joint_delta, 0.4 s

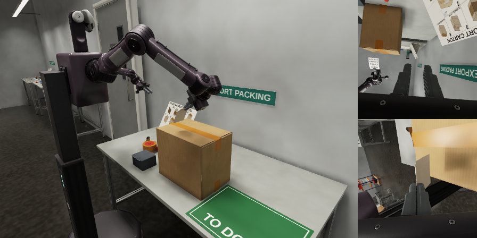R joints -15 120 -42 79 43 90 -11, 361 -493 448, -2 79 -61, 0 -61 -79, 0. L joints 84 51 -100 58 -43 65 37, 617 237 392, 10 -90 -42, 99 11 0, 20. Torso joints 895. Base. Camera -321 -1241 725, 61 73 -32, 76 -65 -3

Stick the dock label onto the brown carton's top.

R498501499502501497498500 B500500500
